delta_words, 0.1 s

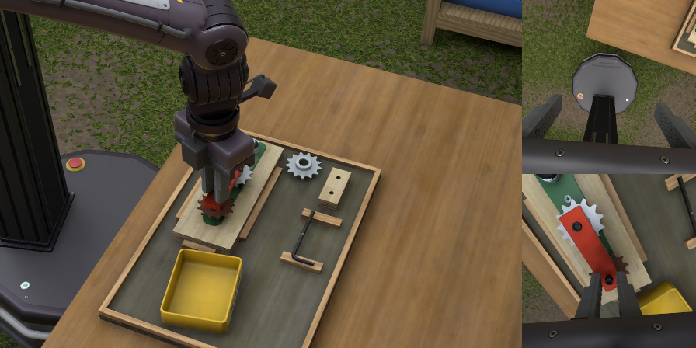R -52 873 800, 0 100 0, 71 0 -71, 17. L -87 642 1199, 0 100 0, -14 0 -99, 110. Camera 956, 1 72 69, 100 -1 0

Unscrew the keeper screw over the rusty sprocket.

R right 0 cw 28 L right 0 tipaway 0
